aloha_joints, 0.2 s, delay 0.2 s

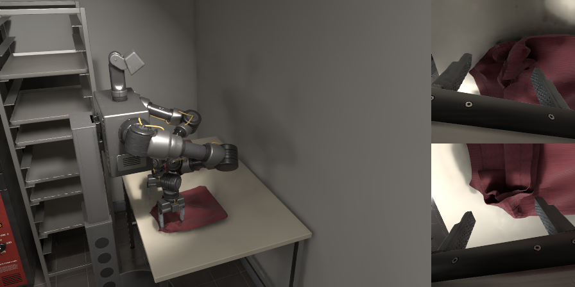R joints 72 5 -135 142 -73 -46 -52, 196 -181 64, -3 0 -100, 99 14 -3, 92. L joints 73 -14 -125 128 -75 -31 130, 200 41 63, -2 -1 -100, 98 -21 -1, 91. Torso joints 861. Base. Camera -145 -1463 1079, 36 83 -43, 92 -40 1
[1.270, -0.242, -2.178, 2.225, -1.303, -0.548, 2.269, 0.83, 1.263, 0.091, -2.356, 2.487, -1.267, -0.806, -0.904, 0.84, 0.861, 0.000, 0.000, 0.000]

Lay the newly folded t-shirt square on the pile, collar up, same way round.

[1.195, -0.275, -2.261, 2.147, -1.324, -0.652, 2.319, 0.83, 1.181, 0.042, -2.445, 2.406, -1.292, -0.948, -0.793, 0.84, 0.860, 0.000, 0.000, 0.000]
